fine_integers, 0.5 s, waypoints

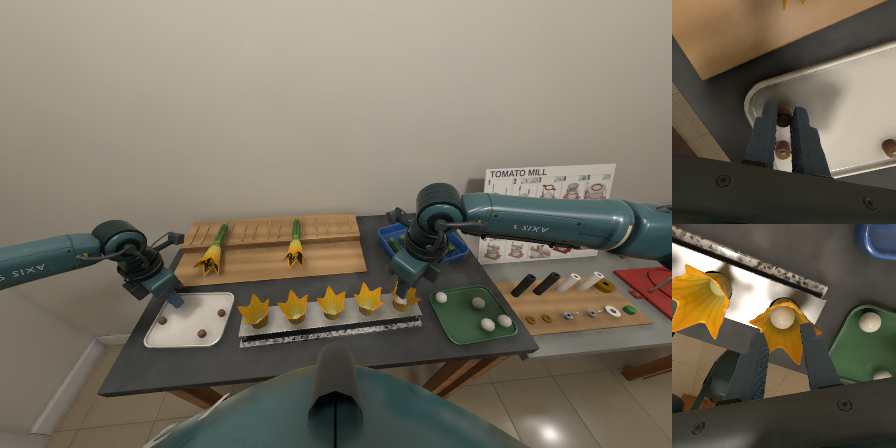R 375 -151 114, -1 1 -100, 64 -77 -1, 29. L 393 391 28, 0 0 -100, -50 -87 0, 14. Base. Head 0 42. Camera 113 0 529, 74 0 -67, 0 -100 0
37458,-15136,11369,-29421,-10728,34,2946,39339,39074,2785,-30320,8092,86,1368,0,0,0,-16,7340

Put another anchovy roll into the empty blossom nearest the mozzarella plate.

38064,-21059,12283,-29462,-10733,-27,3596,38897,32118,7785,-30374,8099,133,1297,-1,0,0,-20,7338
